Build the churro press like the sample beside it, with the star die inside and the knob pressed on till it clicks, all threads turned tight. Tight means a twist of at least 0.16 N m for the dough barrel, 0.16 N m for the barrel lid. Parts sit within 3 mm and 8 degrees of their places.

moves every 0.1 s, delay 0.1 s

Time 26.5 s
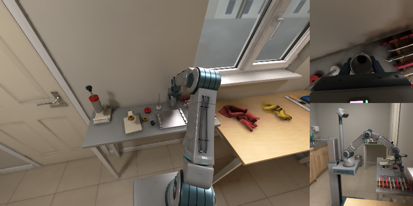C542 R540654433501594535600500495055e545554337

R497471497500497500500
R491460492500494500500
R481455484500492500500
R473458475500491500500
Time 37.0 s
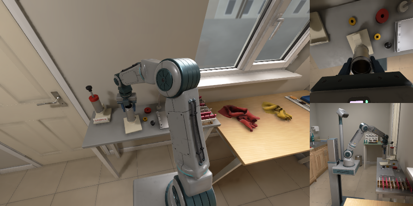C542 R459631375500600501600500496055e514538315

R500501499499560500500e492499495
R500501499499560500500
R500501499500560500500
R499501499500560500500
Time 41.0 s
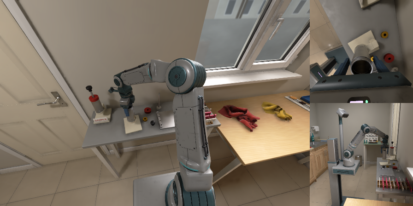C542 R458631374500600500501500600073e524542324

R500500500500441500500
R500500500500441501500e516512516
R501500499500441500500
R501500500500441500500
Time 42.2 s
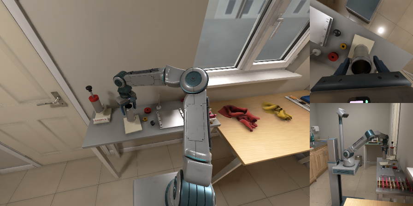C542 R458631374500600500430500429073e539558341

R500499499500498500490
R500500499500500500490
R500500499500501500490
hold
hold
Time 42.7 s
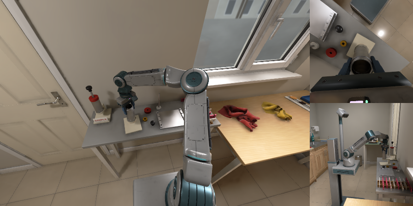C542 R459631374500600500436500423055e539559341

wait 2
R500500500500515500500
R500500499500531500500
R500500499500546500500
R500500499500554500500e491485486
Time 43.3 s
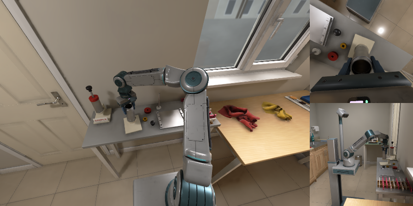C542 R459631374500600500418500443055e537555338

R500500499500559500500
R500500499500560500500
R500500499500560500500
R500500499500559500500
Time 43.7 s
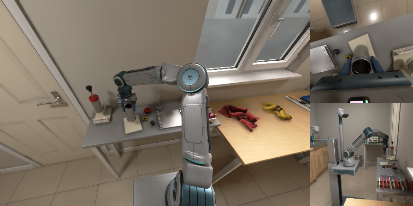C542 R459631374500600500401500511055e534550334

R500500499500559500500e488488486
R500500500500559499500
R500500500500559499500
R500500500500559499500
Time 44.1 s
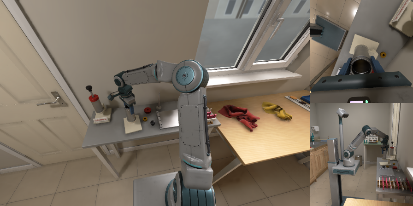C542 R458631375499600500450500586055e527544326

R500500499500559499500
R500500499500560499500
R500500499500560499500
R500500499500559499500e489495492
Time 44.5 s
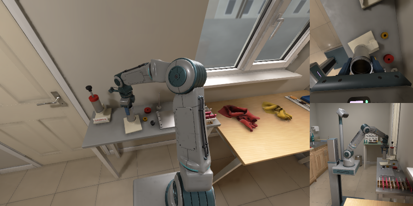C542 R458631374499600500520500598055e523541322

R500500499500559499500
R500500499500559500500
R500500499499559500500
R500500499499559500500
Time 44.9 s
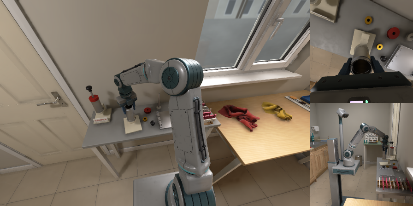C542 R459632374499600501586500551055e518539318

R500500499499559500500
R500500499499559500500
R500500499499560500500
R500500499499560500500
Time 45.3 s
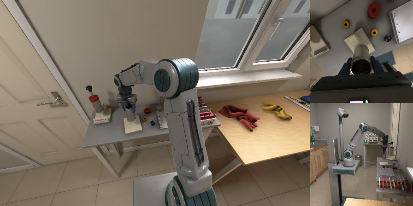C542 R459632374500600501596501471055e513538314

R500500499500559500500
R500500499500559500500
R500500499500559500500
R500500500500559500500e493500496
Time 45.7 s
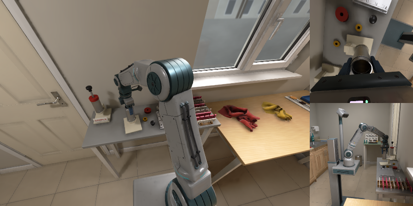C542 R459632374500600501542501409055e509537311

R500500500500559500500
R500500499500558500500
R500500499500552500500
R500500499500542500500
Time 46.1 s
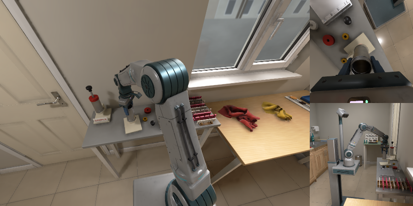C542 R459632375500600500463500407055e505537309

R500500499500525500500
R500500500500512500500
hold
hold
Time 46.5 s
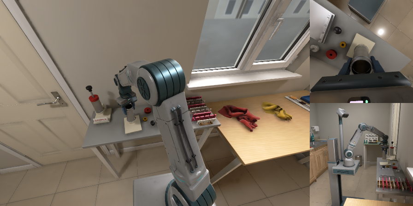C542 R459632374500600500432500427056e504537307

R500500500500504500525
hold
hold
hold
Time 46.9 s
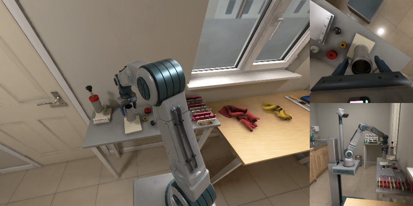C542 R459632374500600500430500428080e504537307

R500499500500500500500
R500495500500495500500
R500490500500488500500
R500481500500477500500
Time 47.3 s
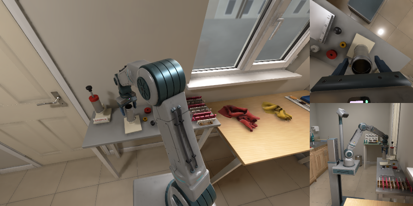C542 R459630374500600500435500424080e504536307

R501473501500467500496
R503468502499464499500
R507468505499464498493
R518475514499463496500
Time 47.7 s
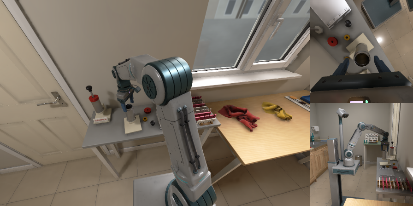C542 R459620375501600500471500404069e507535306

R530485523500462494490
R540495532501459493500
R545502536502455492488
R547506538503453492500
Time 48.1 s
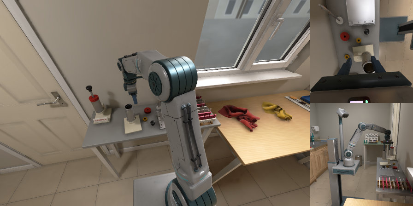C542 R474615387510599505534501406047e512536310

R546509539504453493489
R544511539506453494500e522501509
R543512538507453494500e525500508
R542512537508454496500
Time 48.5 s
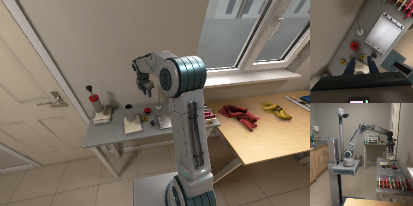C542 R490618401512598517580501440036e518536313

R539513535508456497500
R532512530507462498500
R525509524505470499500
R517506517504479500500
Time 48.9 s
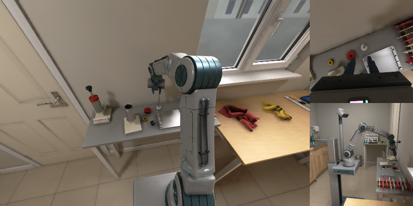C542 R506624415500595532600500498036e531537317

R512504511503486500500
R507503506502491500500
R504501504501494500500
R502501502
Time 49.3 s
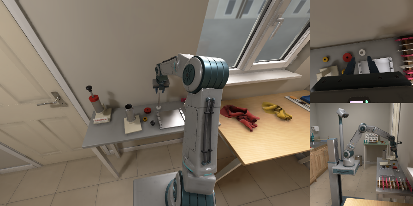C542 R509625418495594534599500513036e534538319

hold
hold
hold
hold
hold
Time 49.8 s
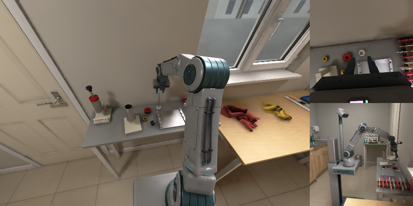C542 R510625419495594534599500514036e535538319

hold
R500505502
R500511504
R499522508
R499530511
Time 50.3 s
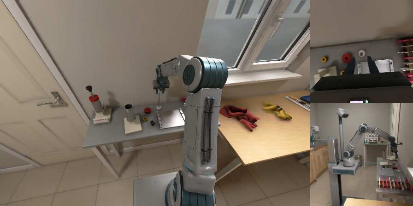C542 R510630420495594534599500514036e535540322

R498532512
R498528511
R499520507
R500514505
